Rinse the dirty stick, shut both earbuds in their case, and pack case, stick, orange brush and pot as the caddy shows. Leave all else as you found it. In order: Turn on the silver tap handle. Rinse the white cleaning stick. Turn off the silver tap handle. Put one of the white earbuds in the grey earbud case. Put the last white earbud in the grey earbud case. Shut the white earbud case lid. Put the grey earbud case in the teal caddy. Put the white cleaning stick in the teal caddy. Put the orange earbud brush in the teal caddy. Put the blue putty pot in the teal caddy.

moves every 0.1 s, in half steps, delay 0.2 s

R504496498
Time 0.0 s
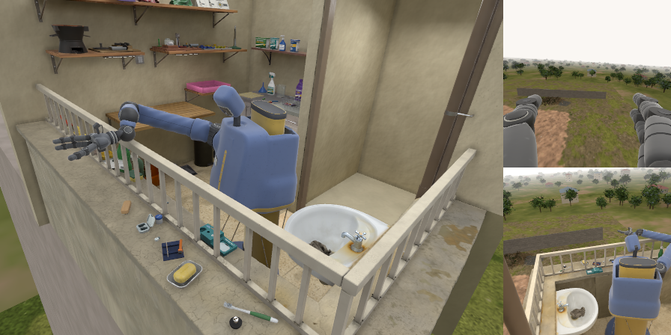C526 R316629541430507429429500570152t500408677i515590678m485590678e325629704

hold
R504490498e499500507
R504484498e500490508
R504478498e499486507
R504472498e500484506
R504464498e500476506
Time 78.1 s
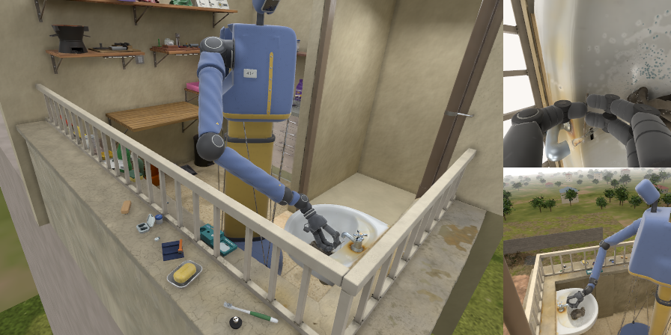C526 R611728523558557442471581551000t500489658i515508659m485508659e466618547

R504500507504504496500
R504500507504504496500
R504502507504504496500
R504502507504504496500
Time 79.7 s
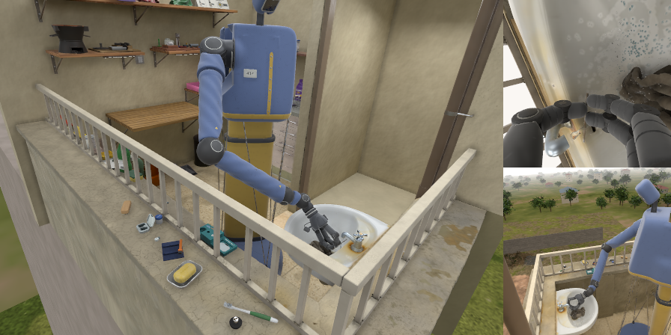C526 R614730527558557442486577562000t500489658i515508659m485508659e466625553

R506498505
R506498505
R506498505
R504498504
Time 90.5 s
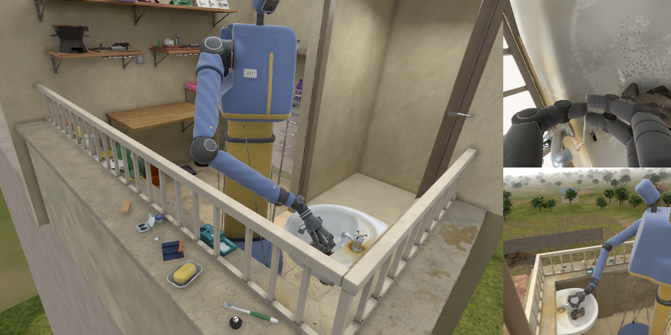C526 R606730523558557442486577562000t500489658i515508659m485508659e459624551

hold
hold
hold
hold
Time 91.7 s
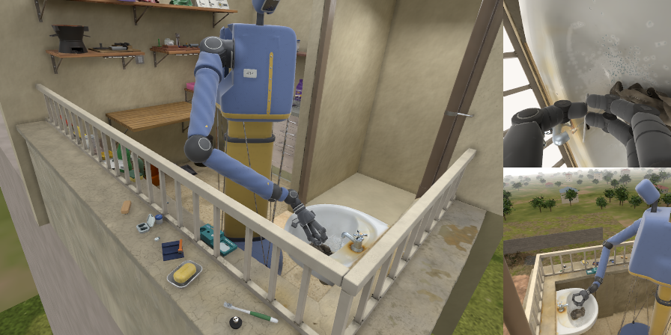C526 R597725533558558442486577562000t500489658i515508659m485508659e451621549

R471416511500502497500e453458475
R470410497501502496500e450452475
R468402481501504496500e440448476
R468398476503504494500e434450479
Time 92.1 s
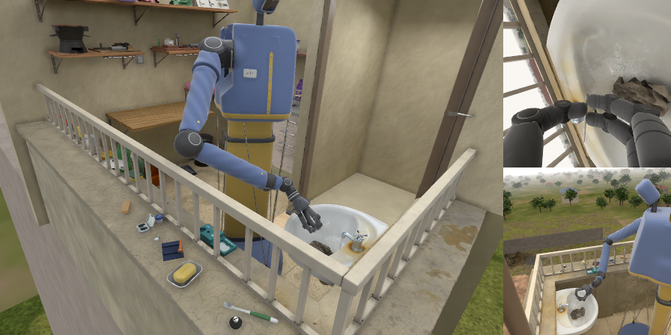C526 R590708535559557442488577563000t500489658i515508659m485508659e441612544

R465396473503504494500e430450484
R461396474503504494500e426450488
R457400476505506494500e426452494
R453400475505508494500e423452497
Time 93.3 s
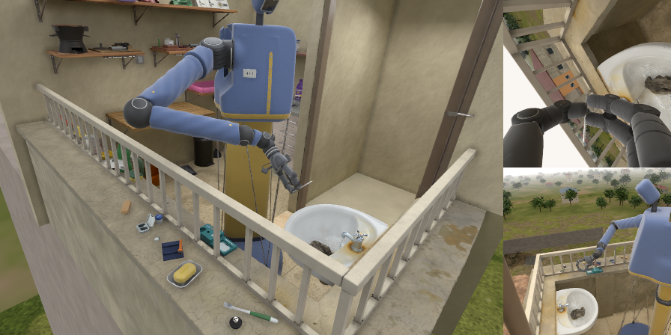C526 R554647519554557439509568572000t500489658i515508659m485508659e394581544

R415440464511516497500
R413446462513516495500
R410456459514518497500
R410460456514518497500e437438532
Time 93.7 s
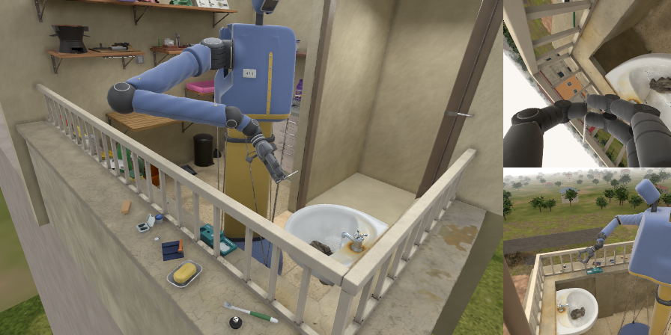C526 R535634511550560437521562576000t500489658i515508659m485508659e379568549

R409466453514518497500e437444537
R407472453514518497500e436452544
R405478455514518497500e439458547
R404482453514518497500e442464550
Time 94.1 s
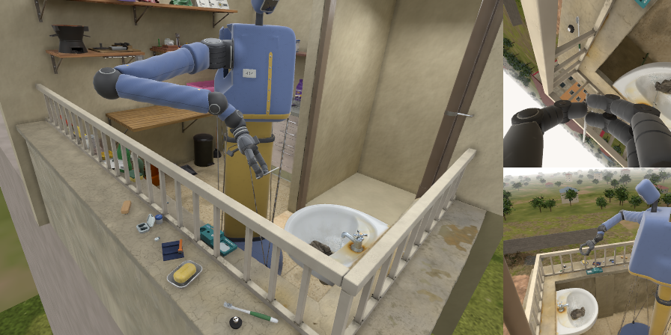C526 R512627499543565438534552578000t500489658i515508659m485508659e365556557

R404486453514518497500e444472551
R404488453514518497500e451472550
R402492455517518497500
R401498456517518497500
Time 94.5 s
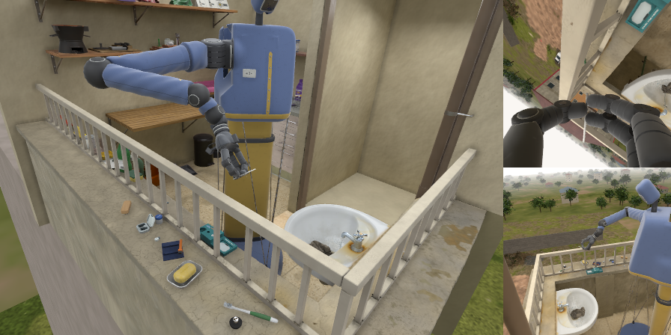C526 R492625490538570439545543578000t500489658i515508659m485508659e353549567

R401504459517520497500
R400510463520520497500
R401516470521520498500e471486533
R400526475523520496500e476488532
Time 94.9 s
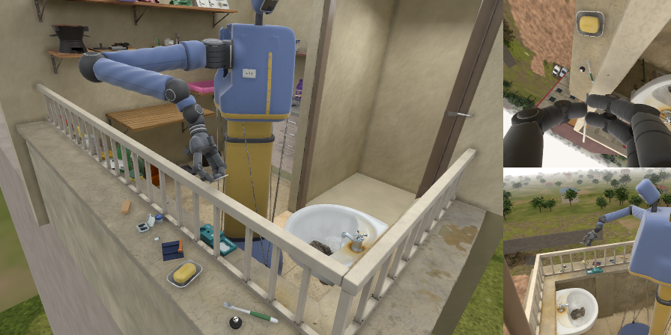C526 R470626481532577445557531576000t500489658i515508659m485508659e345546576

R405538485524520498500
R408546496525520499500
R417558507528522499500
R426568518530522500500
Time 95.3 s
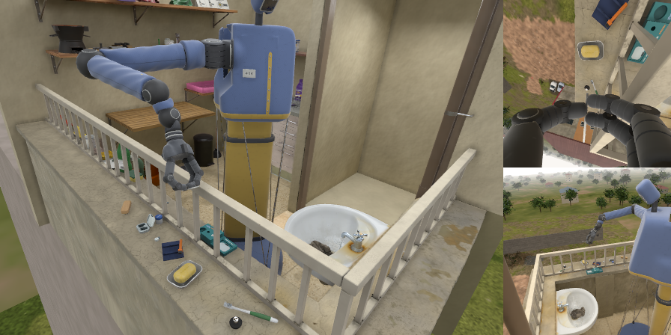C526 R448635477527585455569516571000t500489658i515508659m485508659e341545582

R437578526528520502500
R447584533528520502500e507516493
R459590538527520503500e511516486
R467592538526520505500
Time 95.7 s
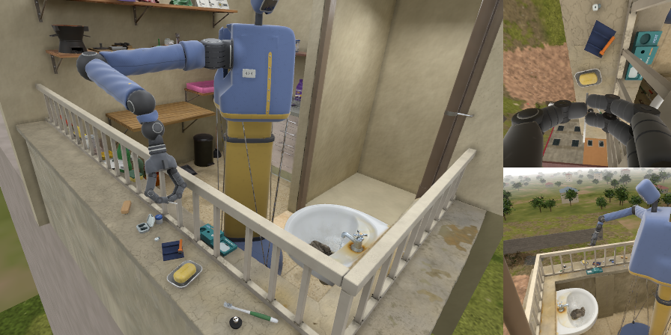C526 R433653483521593471579501561000t500489658i515508659m485508659e341548583

R474596539524518506500
R481596537523518505500
R487600537521518506500
R493602534520518508500e534540466
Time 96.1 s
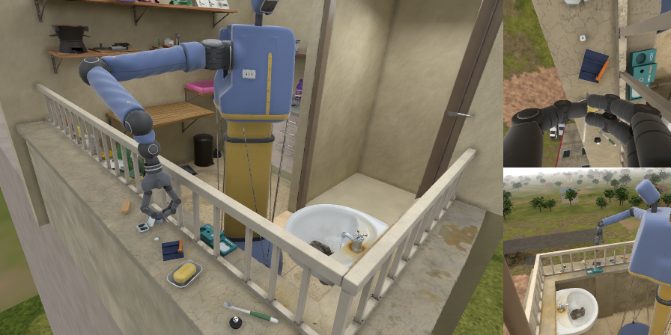C526 R427674491516598486587493549000t500489658i515508659m485508659e344554579

R498602531517516508500e540544463
R501598528514516508500e539546468
R501580525513512507500e535542472
R502556518509510505500e526532481
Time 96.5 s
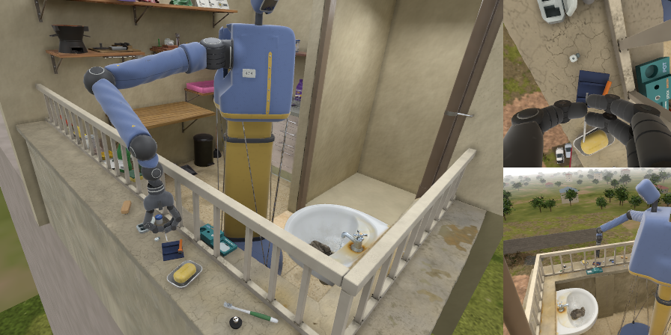C526 R425697498509600498593492536000t500489658i515508659m485508659e352563572

R503528511
hold
hold
hold
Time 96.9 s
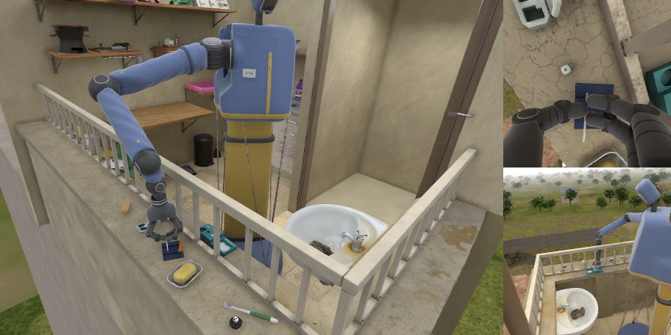C526 R425705500507600502595493531000t500489658i515508659m485508659e355567569

hold
hold
hold
R501496501
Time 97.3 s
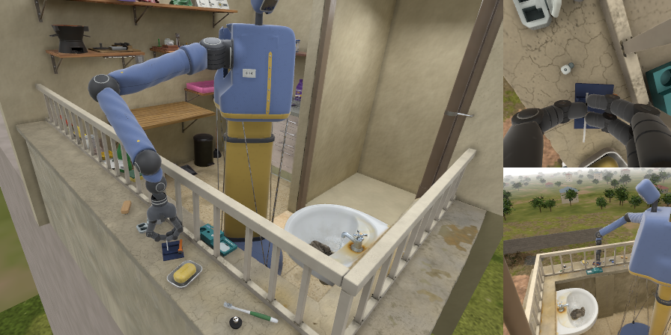C526 R425705500507600502595493532000t500489658i515508659m485508659e355567569

hold
R501494501
hold
hold
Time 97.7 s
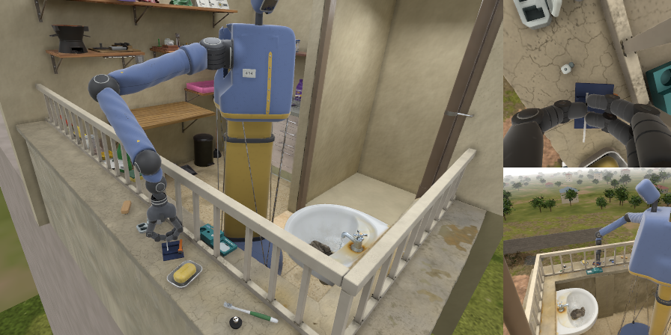C526 R425705500507600502595493532000t500489658i515508659m485508659e355567569

R501498501
hold
hold
hold
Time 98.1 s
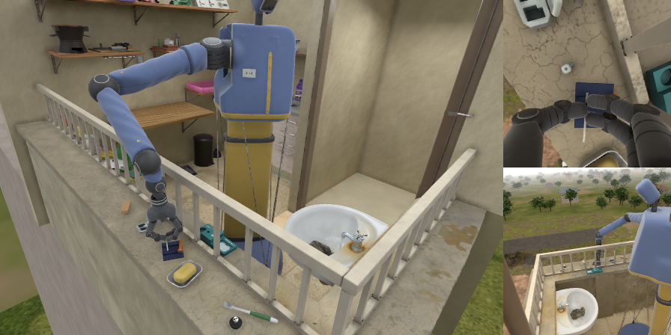C526 R425705500507600502595493532000t500489658i515508659m485508659e355567569

hold
hold
hold
hold
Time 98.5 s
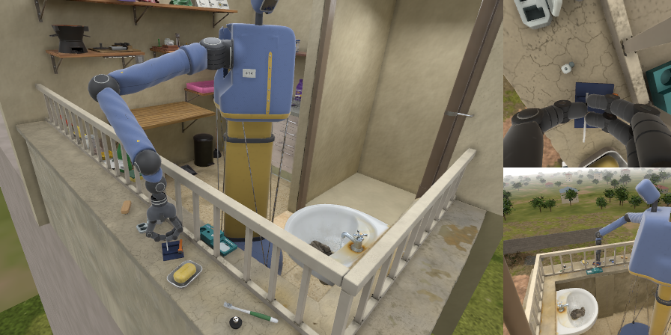C526 R425705500507600502595493532000t500489658i515508659m485508659e355567569

hold
hold
hold
hold
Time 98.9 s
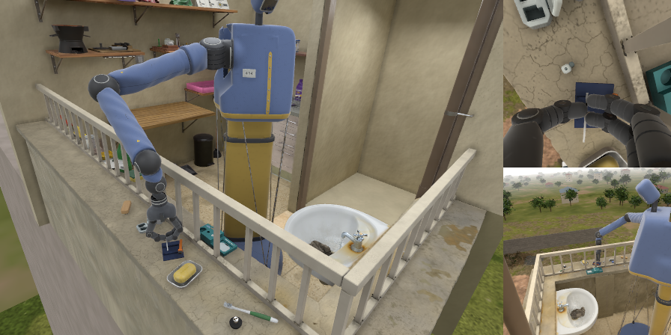C526 R425705500507600502595493532000t500489658i515508659m485508659e355567569

hold
hold
hold
hold
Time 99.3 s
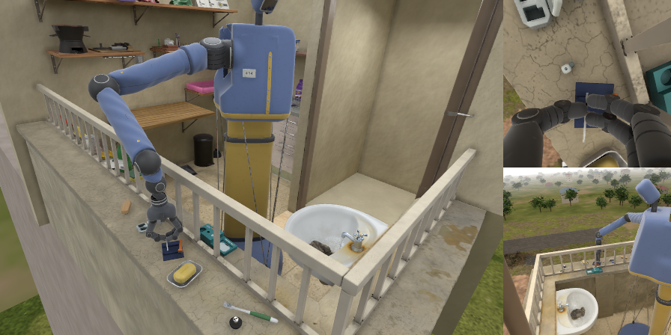C526 R425705500507600502595493532000t500489658i515508659m485508659e355567569

hold
hold
hold
hold
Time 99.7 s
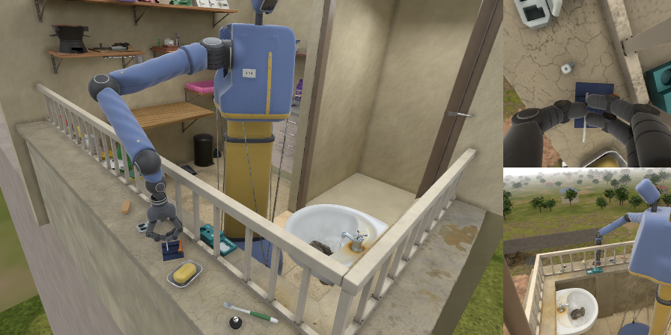C526 R425705500507600502595493532000t500489658i515508659m485508659e355567569

hold
hold
R503508503
R503518503501500501500
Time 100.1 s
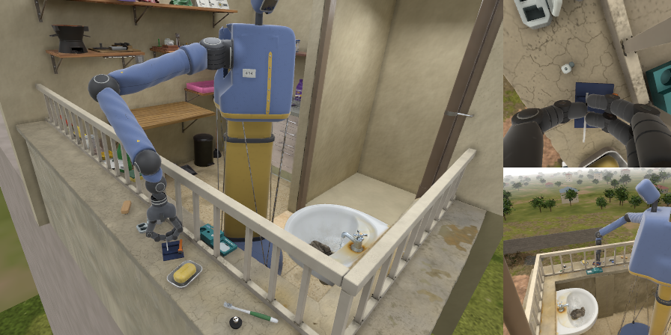C526 R425705500507600502595493532000t500489658i515508659m485508659e355567569

R503526503
R503524500
R501520501
R500510503
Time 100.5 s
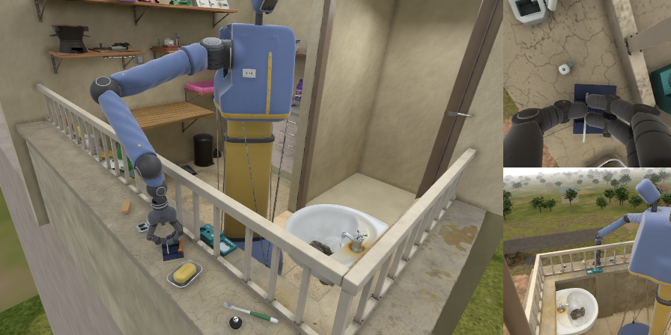C526 R426710500507600503595493532000t500489658i515508659m485508659e357570568

R500502503t500499500i500501500m500501500
Rt500498501i500503501m500503501
Rt500496501i500505501m500505501
hold
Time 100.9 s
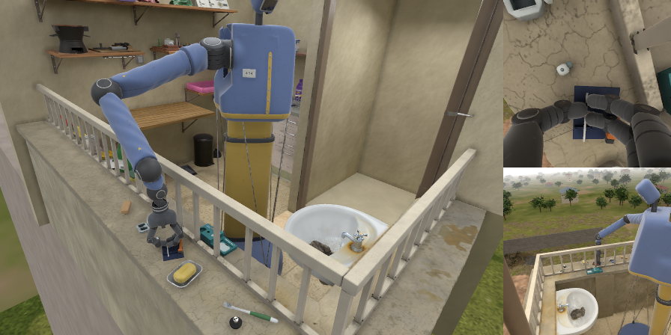C526 R425712500507600503595493532000t500488658i515509659m485509659e358571568

hold
Rt500497501
Rm500501500
hold
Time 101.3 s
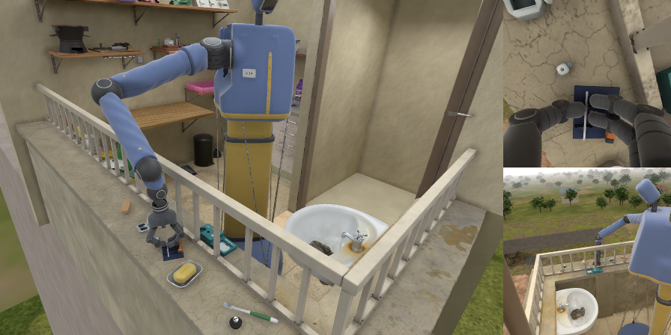C526 R425712500507600503595493532005t500485658i515513660m485513660e358571568

hold
hold
hold
hold
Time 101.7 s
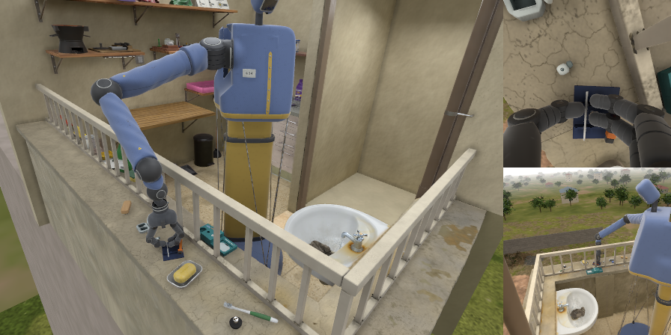C526 R425712500507600503595493532006t500484658i515513660m485514660e358571568

Rt500499501
hold
R503492503
R503484503
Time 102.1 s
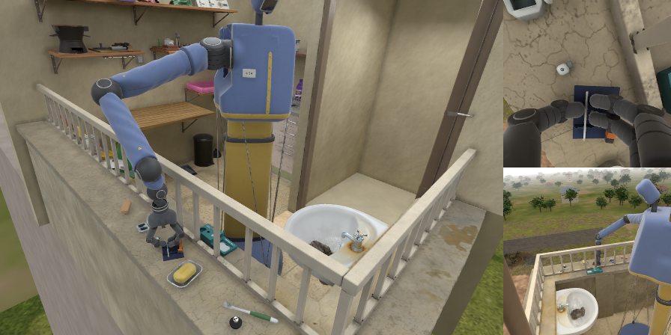C526 R425712500507600503595493532006t500484658i515513660m485514660e358571568

R500474500t500501500
R499466499
R499466499
R499468499
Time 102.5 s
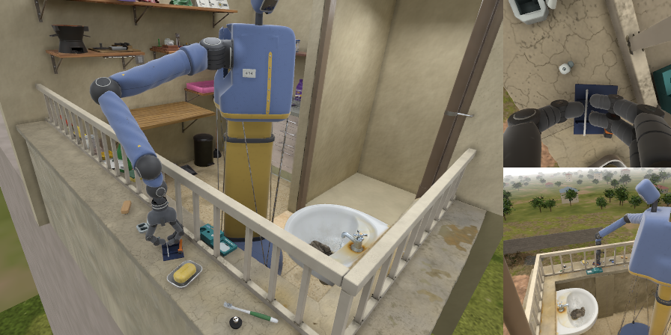C526 R425707499507600502595493532006t500485659i515513660m485514660e356569569

R499478499
hold
hold
hold
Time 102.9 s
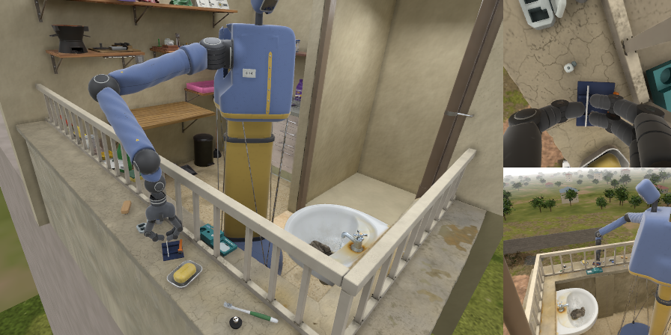C526 R424704499507600502595493532006t500485659i515513660m485514660e355567569

hold
hold
hold
hold
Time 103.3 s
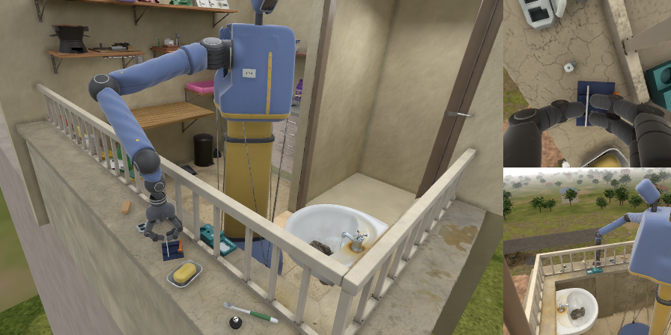C526 R425704499507600503595493532006t500485659i515513660m485514660e356567569

hold
hold
hold
hold
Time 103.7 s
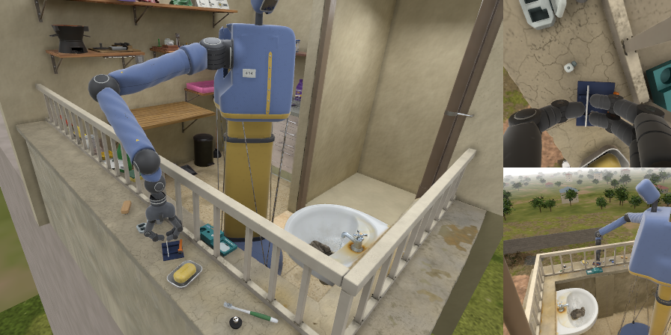C526 R424704499507600503595493532006t500485659i515513660m485514660e356567569

hold
hold
hold
hold
